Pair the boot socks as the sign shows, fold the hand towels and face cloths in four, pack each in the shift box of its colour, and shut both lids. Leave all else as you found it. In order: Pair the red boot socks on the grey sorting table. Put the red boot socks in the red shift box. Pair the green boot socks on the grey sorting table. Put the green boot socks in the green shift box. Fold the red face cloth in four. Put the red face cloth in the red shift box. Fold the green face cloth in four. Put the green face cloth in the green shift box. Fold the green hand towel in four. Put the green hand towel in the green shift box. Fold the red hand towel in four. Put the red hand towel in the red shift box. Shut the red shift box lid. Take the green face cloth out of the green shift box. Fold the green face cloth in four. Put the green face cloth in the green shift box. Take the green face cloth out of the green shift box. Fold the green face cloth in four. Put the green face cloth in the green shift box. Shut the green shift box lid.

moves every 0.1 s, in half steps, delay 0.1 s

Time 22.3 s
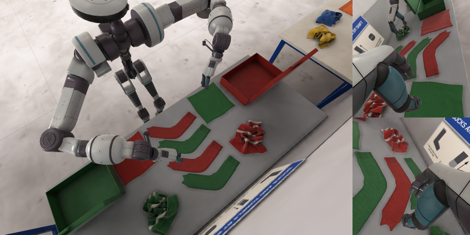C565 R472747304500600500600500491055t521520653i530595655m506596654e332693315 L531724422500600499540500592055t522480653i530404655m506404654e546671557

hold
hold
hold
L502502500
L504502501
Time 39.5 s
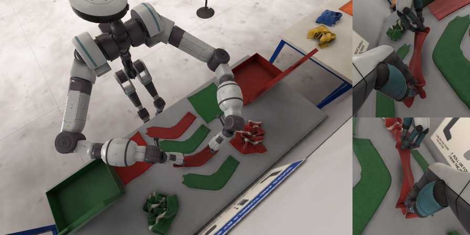C565 R480769305500600500600500491000t520550653i530559654m506562654e340705316 L538769325500600500566500575000t520454654i530435655m506439653e551710453

R485458520 L487458519
R485462524 L483464524
R482466526 L480468526
R478472529 L480474530
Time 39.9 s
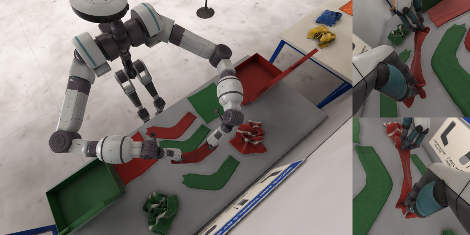C565 R476759310500600500600500490000t520550653i530559654m506562654e336701316 L534759331500600500566500575000t520454654i530435655m506439653e554707459

R477478533 L475478533
R473486535 L473484537
R473488537 L473488537e511492536
R473490539 L473492537
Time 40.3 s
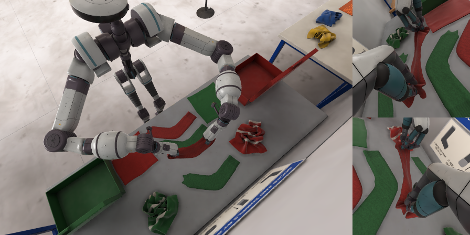C565 R471756317500600500600500490000t520550653i530559654m506562654e330699317 L529756337500600500566500575000t520454654i530435655m506439653e557705466

R473492537 L473492537
R473494537e475490505 L473496539
R473496539e475488505 L473496539
R472496541 L473496539
